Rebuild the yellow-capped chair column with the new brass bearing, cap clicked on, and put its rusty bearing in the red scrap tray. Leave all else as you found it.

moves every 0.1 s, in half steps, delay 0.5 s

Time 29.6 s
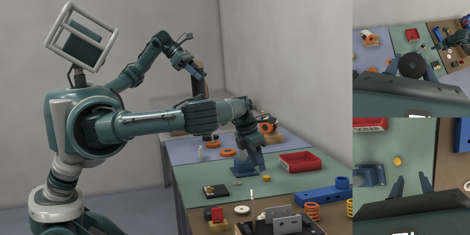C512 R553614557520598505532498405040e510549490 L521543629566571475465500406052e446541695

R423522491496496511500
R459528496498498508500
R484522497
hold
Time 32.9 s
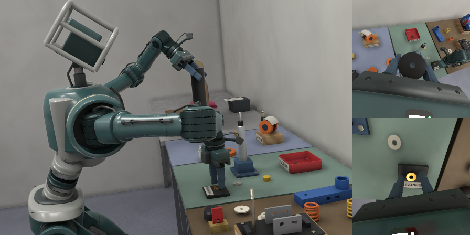C512 R521626557500600500540500408040e508553486 L521543629566571475465500406052e446541695

hold
hold
hold
hold
hold
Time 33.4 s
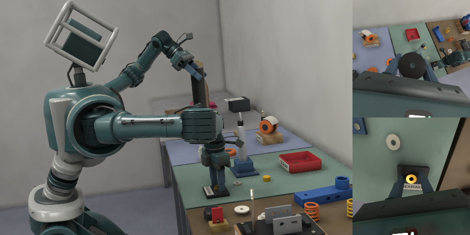C512 R521627557500600500540500408039e508554486 L521543629566571475465500406052e446541695

R500482500
R501460503
R507432511
R516414524
R523404534e508454528
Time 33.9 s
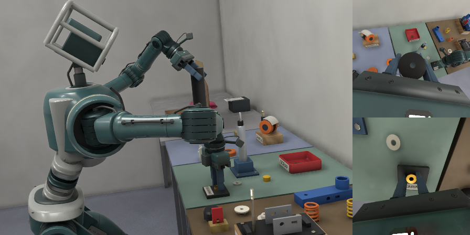C512 R521627557500600500540500408025e508554486 L521543629566571475465500406052e446541695

R525400539e509452537
R525398539e508454536
R525398539e508456542
R527400540e506456546
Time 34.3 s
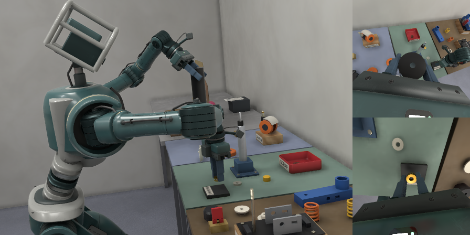C512 R522617559500600500539500408025e508551486 L521543629566571475465500406052e446541695

R529400541e505456552
R534406546e504458560
R537414556
R545432569
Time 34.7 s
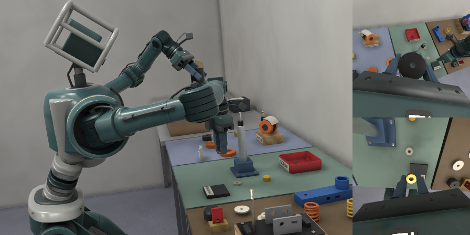C512 R528597566500600500539500408025e510541493 L521543629566571475465500406052e446541695

R553452578503498499500
R558472581
R556488576
R540510554
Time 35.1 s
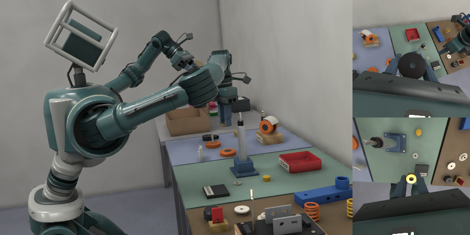C512 R535577576500600500539500408025e511532504 L521543629566571475465500406052e446541695

R521526526
R508524507
hold
hold
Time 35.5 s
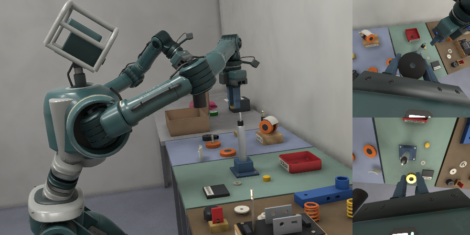C512 R546567592499600500540500408025e512528524 L521543629566571475465500406052e446541695

hold
R499510497
R499518496
R499526497
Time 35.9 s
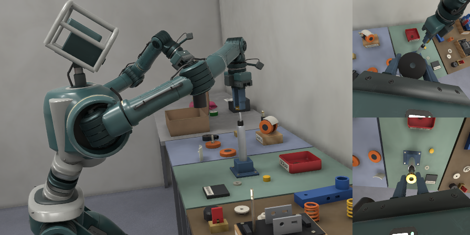C512 R550571597500600500540500408025e511530534 L521543629566571475465500406052e446541695

R501526498
R500526500
R500526500
R498526499
R498522499
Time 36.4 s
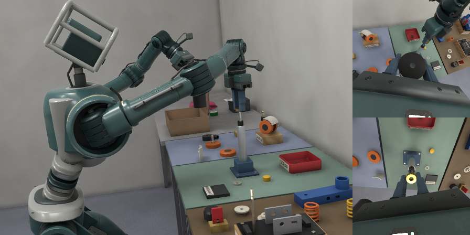C512 R550573597500600500540500408025e512531533 L521543629566571475465500406052e446541695

R500512500
hold
hold
hold
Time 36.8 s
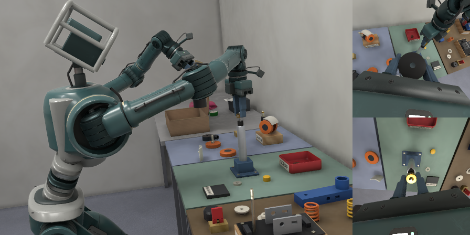C512 R550579597500600500540500408025e513534532 L521543629566571475465500406052e446541695

R498500499500500500515
hold
hold
hold
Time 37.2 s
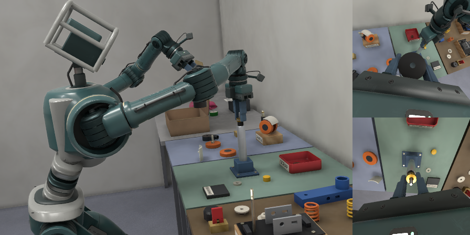C512 R550582597500600500540500408025e513535532 L521543629566571475465500406052e446541695

hold
hold
R501480498
R501458498
R497430497
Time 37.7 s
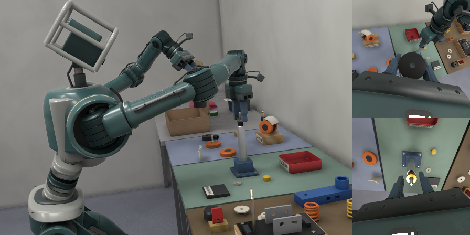C512 R550582597500600500540500408040e513535532 L521543629566571475465500406052e446541695

R491418489
R479438454e491464455
R468478421
R470532417
R477574440
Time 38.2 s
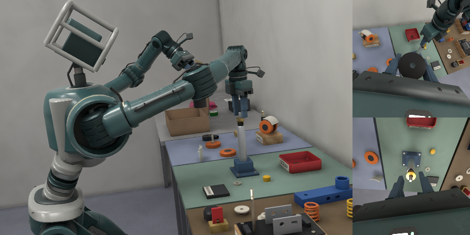C512 R550576596500600500540500408040e513534532 L521543629566571475465500406052e446541695

R483604461
R488608471
R489610474
R491610474e504542468
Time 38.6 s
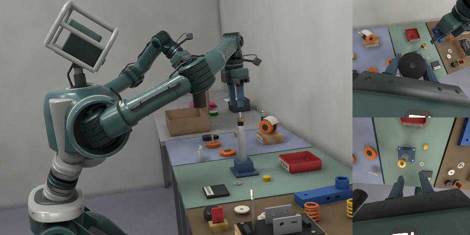C512 R546566588500600500540500408040e511528524 L521543629566571475465499406052e446541695

R491610476500502500500
R489608476
R491604476
R493596477
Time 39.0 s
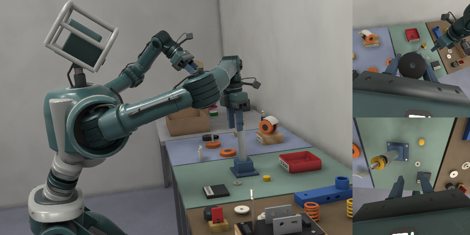C512 R542587578500600500540500408040e513536510 L521543629566571475465500406052e446541695

R493574483
R493550487
R497524495
hold
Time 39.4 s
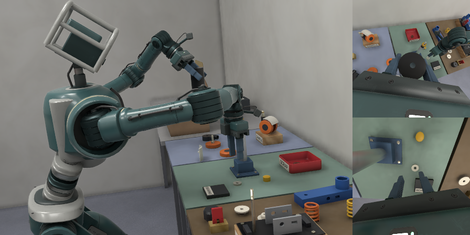C512 R540610573500600500539500408040e514545504 L521543629566571475465500406052e446541695

hold
hold
R500510500
R500524500
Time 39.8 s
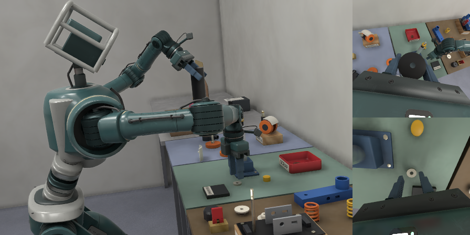C512 R539625569500600500540500408040e514553501 L521543629566571475465500406052e446541695

R501530498
R501524498
R500512500
hold
hold
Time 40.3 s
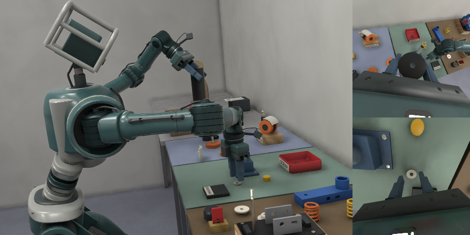C512 R539626569500600500540500408040e514554501 L521543629566571475465500406052e446541695

R498500499
R498500499500500500460
hold
hold
